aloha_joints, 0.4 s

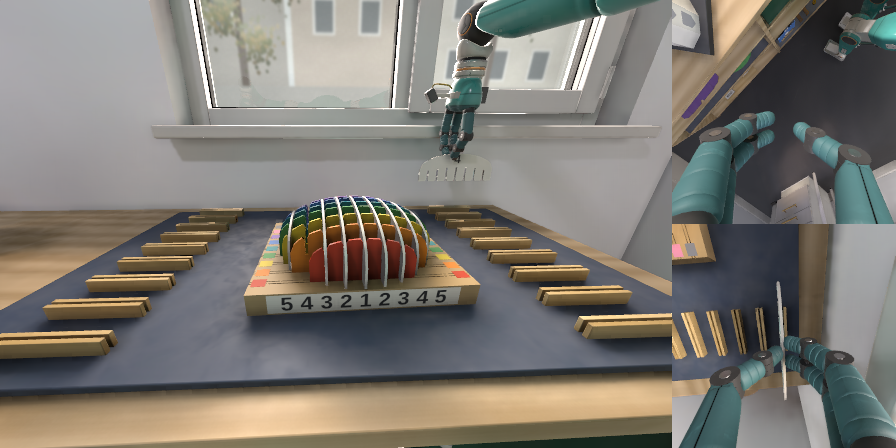R joints 104 71 -71 46 93 -91 17, 631 -492 161, 6 -2 -100, 95 -31 6, 0, tips 0 -9 145, 12 7 146, -12 7 146. L joints 126 143 -80 130 -69 104 -138, 244 476 259, 5 2 -100, -90 -44 -6, 20, tips 0 19 145, 12 -18 147, -12 -18 147. Torso joints 399. Base. Head -21 21. Camera 185 -33 204, 87 -33 -36, -35 -94 0
[2.195, 2.504, -1.391, 2.269, -1.196, 1.808, -2.406, 0.16, 0.000, 0.019, 0.145, 0.012, -0.018, 0.147, -0.012, -0.018, 0.147, 1.808, 1.240, -1.238, 0.799, 1.620, -1.583, 0.293, 0.00, 0.000, -0.009, 0.145, 0.012, 0.007, 0.146, -0.012, 0.007, 0.146, 0.399, 0.000, 0.000, 0.000, -0.358, 0.367]

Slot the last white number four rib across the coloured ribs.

[2.194, 2.504, -1.396, 2.270, -1.199, 1.804, -2.407, 0.16, 0.000, 0.019, 0.145, 0.012, -0.018, 0.147, -0.012, -0.018, 0.147, 1.849, 1.329, -1.218, 1.099, 1.654, -1.644, 0.295, 0.00, 0.000, -0.002, 0.141, 0.012, 0.001, 0.143, -0.012, 0.000, 0.144, 0.400, 0.000, 0.000, 0.000, -0.356, 0.367]
